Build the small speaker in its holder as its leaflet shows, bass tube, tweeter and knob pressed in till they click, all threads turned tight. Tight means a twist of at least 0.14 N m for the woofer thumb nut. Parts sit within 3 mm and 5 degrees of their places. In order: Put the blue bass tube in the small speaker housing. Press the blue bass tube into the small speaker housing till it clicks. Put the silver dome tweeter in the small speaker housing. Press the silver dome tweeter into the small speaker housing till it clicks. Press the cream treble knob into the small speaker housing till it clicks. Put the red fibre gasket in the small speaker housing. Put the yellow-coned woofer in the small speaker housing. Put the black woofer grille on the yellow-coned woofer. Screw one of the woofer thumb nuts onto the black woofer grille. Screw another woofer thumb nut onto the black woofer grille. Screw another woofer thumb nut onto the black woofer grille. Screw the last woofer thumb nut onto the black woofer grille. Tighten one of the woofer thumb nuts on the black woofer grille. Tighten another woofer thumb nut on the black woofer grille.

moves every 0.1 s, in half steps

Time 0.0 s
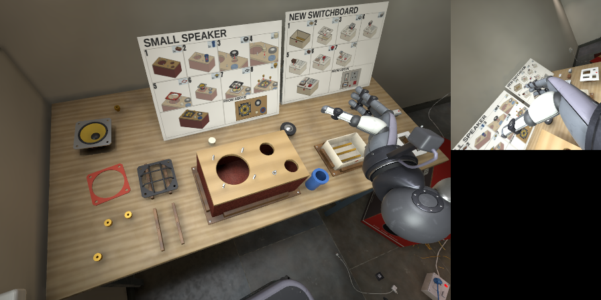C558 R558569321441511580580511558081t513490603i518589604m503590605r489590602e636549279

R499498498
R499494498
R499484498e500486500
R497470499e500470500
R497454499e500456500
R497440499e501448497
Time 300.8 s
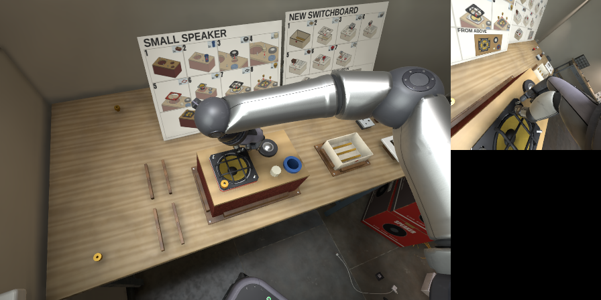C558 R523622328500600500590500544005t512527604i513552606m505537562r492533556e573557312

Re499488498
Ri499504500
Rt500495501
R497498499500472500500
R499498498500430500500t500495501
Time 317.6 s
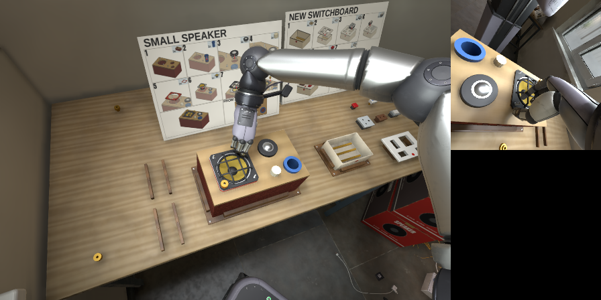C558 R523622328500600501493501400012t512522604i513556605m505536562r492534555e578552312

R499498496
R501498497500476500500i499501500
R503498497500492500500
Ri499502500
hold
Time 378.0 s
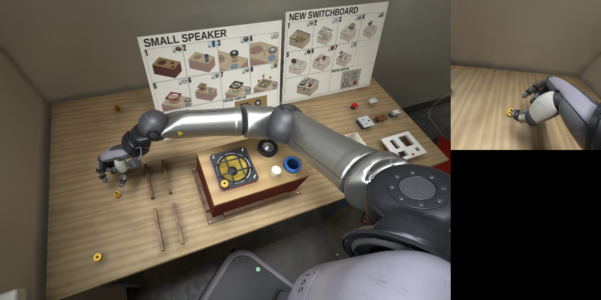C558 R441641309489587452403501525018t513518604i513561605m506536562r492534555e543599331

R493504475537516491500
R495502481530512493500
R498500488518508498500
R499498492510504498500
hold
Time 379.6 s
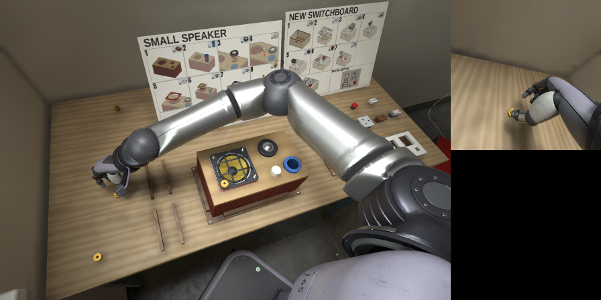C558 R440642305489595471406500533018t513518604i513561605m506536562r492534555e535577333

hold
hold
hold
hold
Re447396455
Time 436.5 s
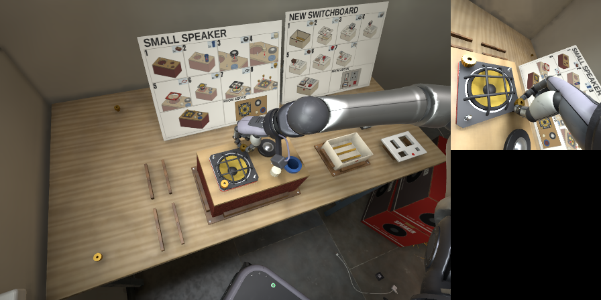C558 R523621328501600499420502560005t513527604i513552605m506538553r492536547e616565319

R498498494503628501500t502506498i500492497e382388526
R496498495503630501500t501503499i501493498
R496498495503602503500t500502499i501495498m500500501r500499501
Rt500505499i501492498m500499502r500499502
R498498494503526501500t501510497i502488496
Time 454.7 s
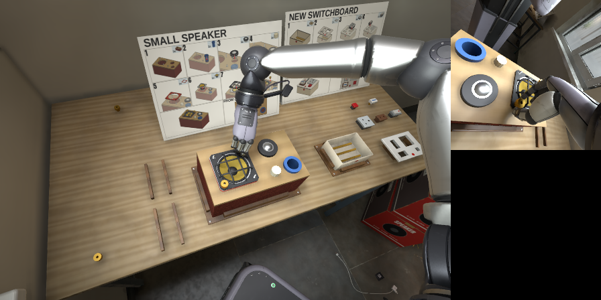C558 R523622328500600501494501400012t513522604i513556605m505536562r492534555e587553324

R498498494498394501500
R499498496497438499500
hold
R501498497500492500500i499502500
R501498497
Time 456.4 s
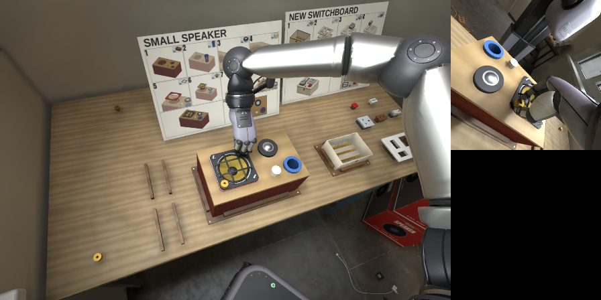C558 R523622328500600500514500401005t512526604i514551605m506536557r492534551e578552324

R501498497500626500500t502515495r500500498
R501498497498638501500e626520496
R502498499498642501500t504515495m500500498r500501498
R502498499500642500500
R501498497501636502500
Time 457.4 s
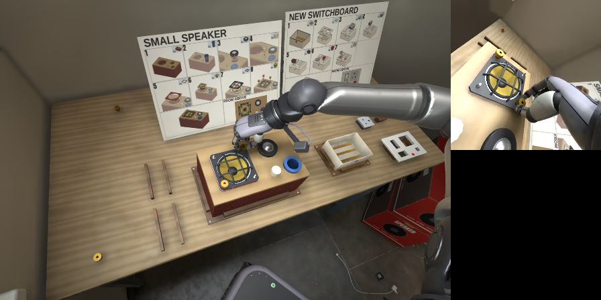C558 R523622328501600500401501511004t512528603i513552605m506537553r492536547e619570318

R497496497503624501500i502484494
R499496496503626501500e458426520
R499496496503626501500
R499498496503630501500
R499498496504636501500
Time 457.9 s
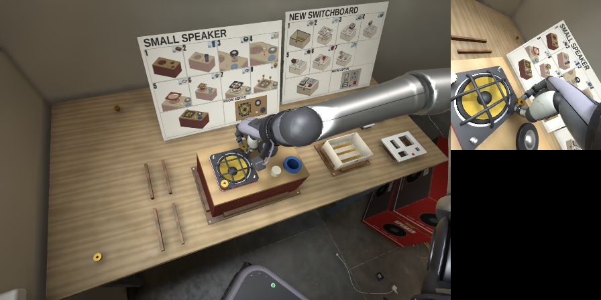C558 R524622328501600498447502584005t514528604i513552605m506537553r492536547e610557321

R498498494504640501500
R496498495504642501500
R496498495504642499500
R496498495504642499500e374484493
R496498495503642497500
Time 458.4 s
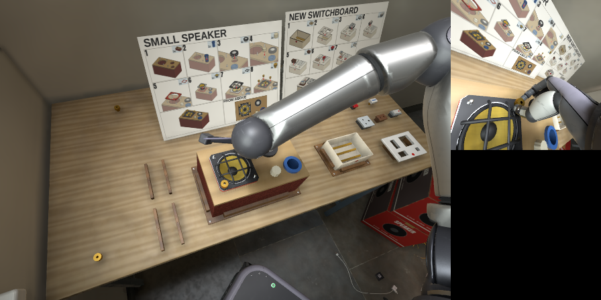C558 R523622328499600499542501591005t514527604i513552605m506537552r492536547e581543322

R496498495501638497500
R496496495501602497500t501514496e443514495
R496496495501560497500
hold
hold
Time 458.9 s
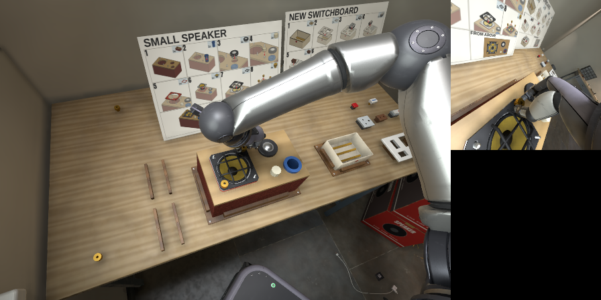C558 R523622328500600500584500555005t513527604i513552605m506537552r492536547e570545321

R499498496
hold
Rt501507498i502491498
Rt500501500i500499500
Rt500499500i500501500
Rt500497500i500502500
Rt500497500i500502500
Rt500496500
Rm500499502r500499502
Rt500496500m500499503r500499503
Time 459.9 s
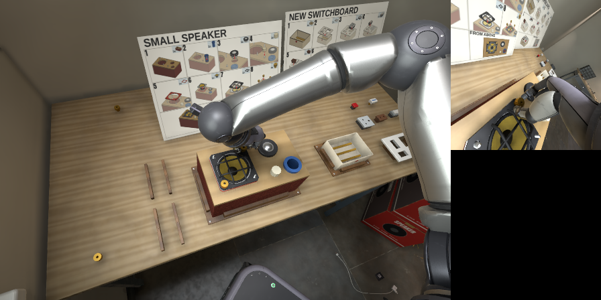C558 R523622328500600500584500554009t513525604i513556605m506537553r492536547e570545321

Rm500499504r500499503
Rm500500503r500499502
R499500498500480500500m500500503r500499502
R499500498500438500500t499497501r500499502
R499500498500396500500t499496501m500500502r500500502e555488505
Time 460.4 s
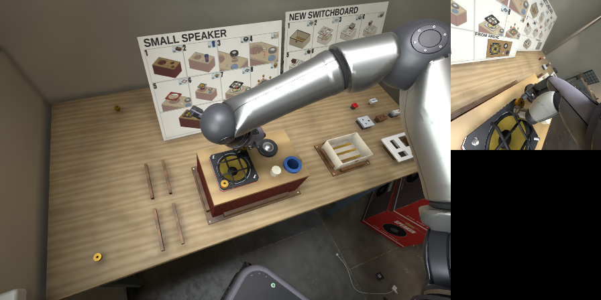C558 R523622328500600500577500563009t514524603i513556606m506536558r492534551e571544321

R501498497500372500500
R501498496500362500500i500501500m499500502r500500502
R499498496500358500500e622520508
R499498496500358500500t500501500m500500502r500500502
R501498496501358502500
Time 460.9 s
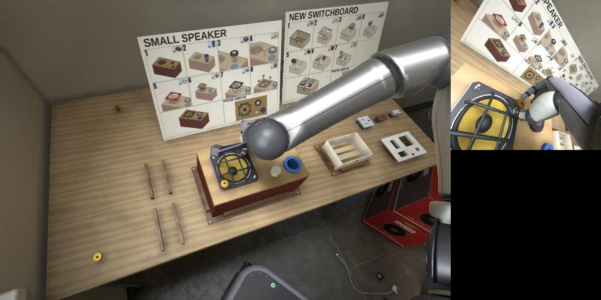C558 R523622328501600499493501600012t513522604i513557606m505536560r492534554e591546322

R501498496501360502500r500500501
R501500496503366501500t499498501m500500501
R496500495503370503500t500499500
R494500496501374504500
R495500498501374502500
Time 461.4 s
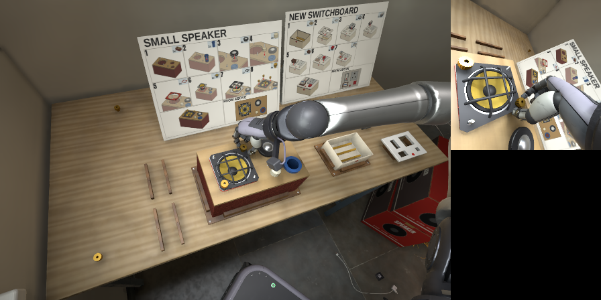C558 R524622328501600499415502553013t513522604i513557606m506536562r492534555e617567319

R496500499501374502500r500500501
R498498501501374502500e484468510
R496496501501376504500
R496494501501376504500
R494494500499388504500
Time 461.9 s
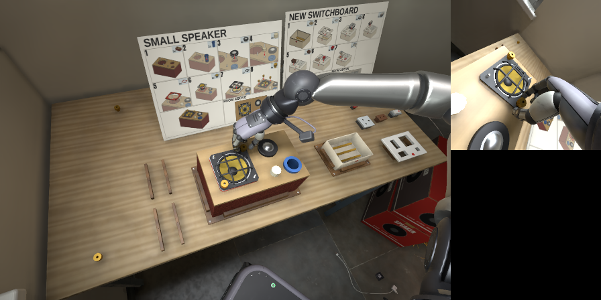C558 R524622328502600500405502468013t513522604i513557605m506536562r492534556e614562320

R492494496499422504500
hold
R496496495499484503500
R499498496i499502500
hold
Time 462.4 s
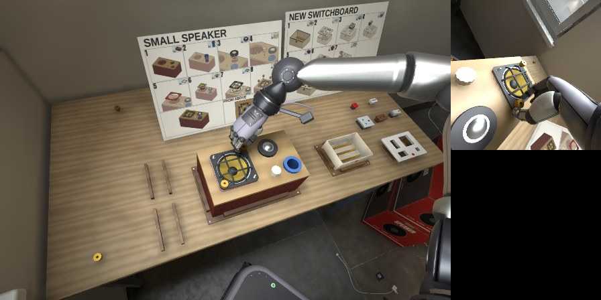C558 R523621328500600500421500439012t513522604i513556605m506536562r492534556e606557322

hold
hold
hold
hold
R499502496
Ri500503501
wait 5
Ri499503500
hold
hold
hold
R497500499
hold
hold
hold
R497500499
hold
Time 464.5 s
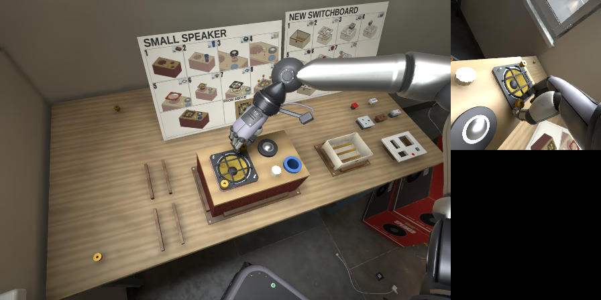C558 R523622328500600500421500438012t513522604i513556605m506536562r492534556e606557322

hold
R497502499
Rt500504500i500498501
hold
R497500499t500504500i500497500
Rt500504500i500495500
Ri500496500
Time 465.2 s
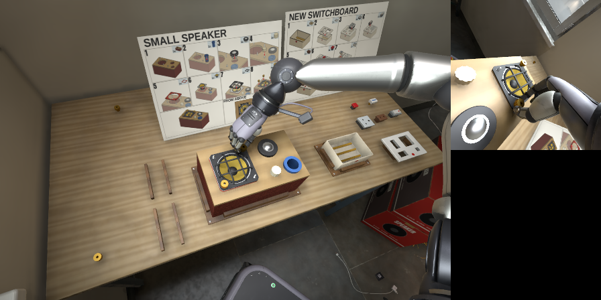C558 R523622328500600500421500438006t513525604i513552605m506536562r492534556e606557322

Rt500507498i501493498
Rt503525490i505477489m500500498r500500498
Rt505538478i508465477m500500497
Rt506541474i509464473r500500497
Rt506541473i509464473m500500497
Rr500500498
Rt505539476i508465475m500500497r500500498
Rt504536479i508466478r500500498
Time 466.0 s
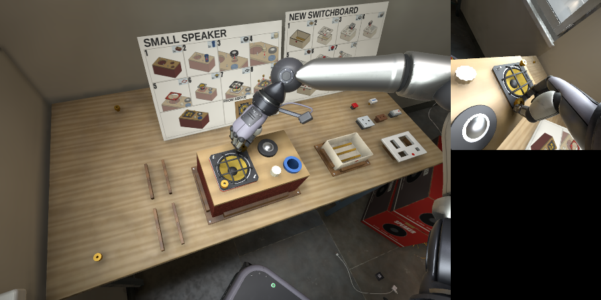C558 R523622329500600500421500438004t514527604i513550605m506536557r492534551e606557322

Rt504534481i507468480m500500497r500500498
Rt503531484i506471483r500500498
R499498498500508500500t503530485i506473485m500500498r500500498
R499498498500516500500t502529486i505474486m500501498r500501498
R499498498500522500500
R499498496500522500500t503528487r500501499
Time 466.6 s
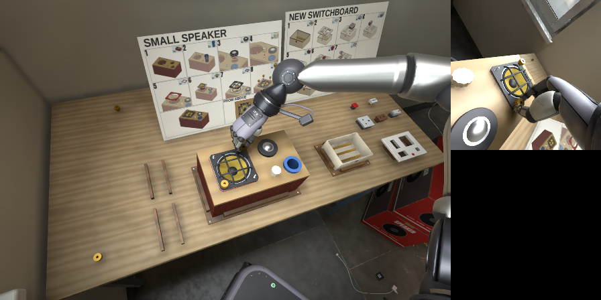C558 R523622328500600500417500444004t513527604i514550605m506537553r492535548e607557322

R499498496500516500500t504529486r500501499
Rt504530485i505472484
Rt505531484
Rt506532484i506471483
R497498499t507533483
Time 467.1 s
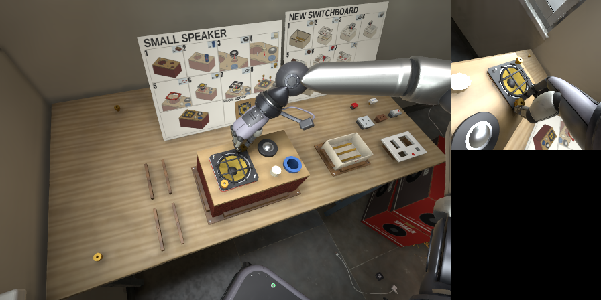C558 R523622328500600500413500450004t511527604i514550605m506537553r492536547e609558321

hold
hold
R497498499500510500500
R499498496500520500500
R499498496500530500500
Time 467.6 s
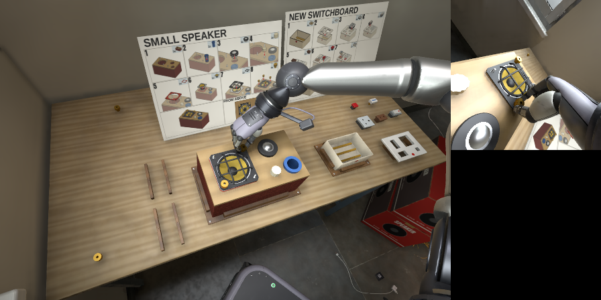C558 R523622329500600500411500454005t513526604i513550605m506537553r492536547e610558321

R499498496502532499500
R497498497502532499500
R497498497500532500500
hold
hold
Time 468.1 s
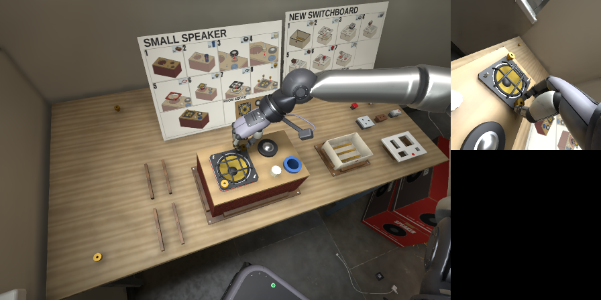C558 R523622328500600500404500474005t512526604i513550605m506537553r492536547e614561320

hold
R497498497500502500500
hold
hold
hold
R497498499502510499500
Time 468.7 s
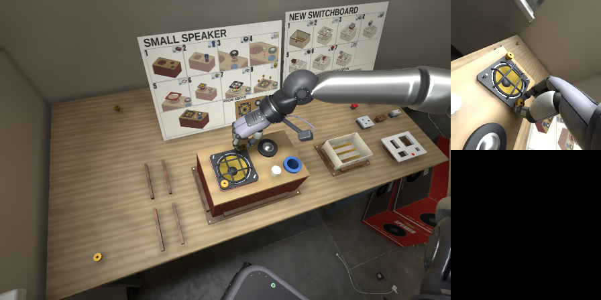C558 R523622328500600500403500476005t512526604i513550605m506537553r492536547e614561320

R497498499502520499500e516532498
R499498496500528500500
R499498498500532500500
R497498499500534500500t507534482
R497498499500532500500
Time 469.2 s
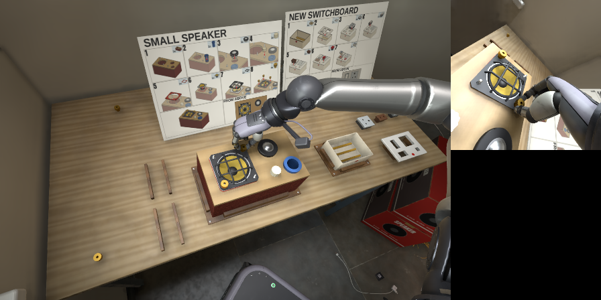C558 R523622328500600500400500495005t511526604i513549604m506537553r492536547e617567319

R499498498500524500500
hold
hold
hold
hold
hold
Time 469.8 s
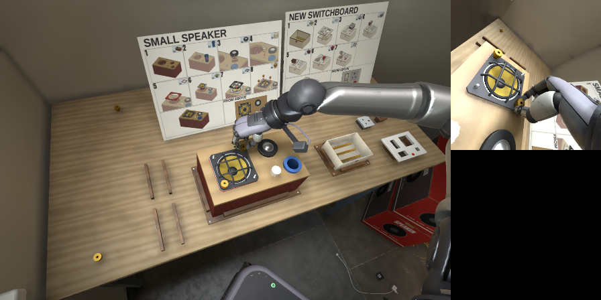C558 R523622328500600500400500503004t511527604i513550604m506537553r492536547e619569318

Rt509534482
hold
R497496499
hold
hold
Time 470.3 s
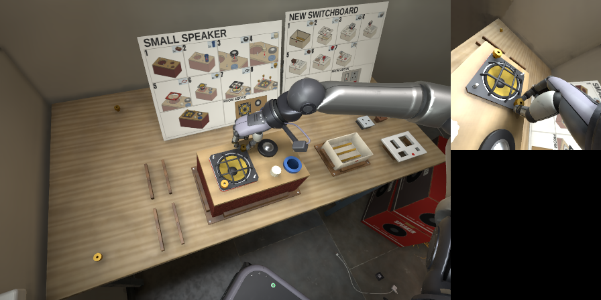C558 R523622329500600500400500503005t514526604i513549604m506537553r492536547e618569318

hold
R499496496500510500500
R499496496500520500500
R499496496500530500500
R499496496502532499500
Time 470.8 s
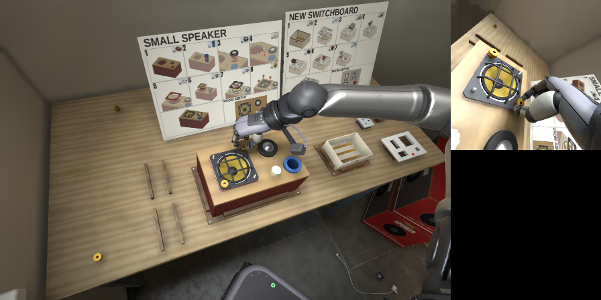C558 R523622329500600499401501514005t514526604i513550604m506537553r492536547e619570318

R499496496502534499500
R498496494501532502500
R498496494501524502500
hold
R497496497
